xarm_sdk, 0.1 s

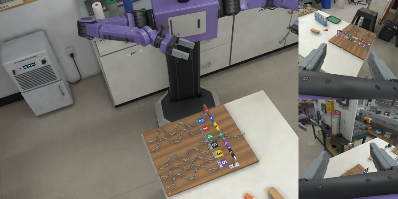R 441 -52 499, 48 86 -20, 86 -41 29, 94. L 391 453 364, 57 -74 -35, -80 -60 -1, 94. Camera 1526 -239 1571, -62 -2 -78, 13 98 -12
right.set_servo_cartesian([440.7, -51.6, 499.1, 124.6, -69.6, 118.1])
right.set_gripper_position(850)
left.set_servo_cartesian([391.4, 453.2, 364.1, -178.0, -69.5, -54.8])
left.set_gripper_position(850)

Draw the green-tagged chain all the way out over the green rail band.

right.set_servo_cartesian([453.5, -42.2, 462.2, 136.7, -65.7, 104.8])
right.set_gripper_position(805)
left.set_servo_cartesian([391.4, 453.5, 364.0, -178.0, -69.5, -54.8])
